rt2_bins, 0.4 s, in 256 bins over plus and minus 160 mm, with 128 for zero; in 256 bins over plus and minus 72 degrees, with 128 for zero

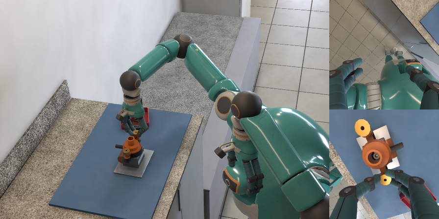R 354 -405 1044, 2 0 -100, 51 -86 1, 12, tips 0 -15 144, 12 10 144, -12 18 146. L 248 178 1300, 1 0 -100, 0 -100 0, 92, tips 0 55 145, 12 -54 147, -12 -54 147. Base. Camera 763 991 2288, -28 -73 -62, -91 40 -6

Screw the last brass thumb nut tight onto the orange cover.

0 127 128 137 128 128 128 217 128 108 137 128 138 132 128 150 136 128 128 128 128 128 128 68 128 128 128 128 128 128 128 128 128 128 128 128
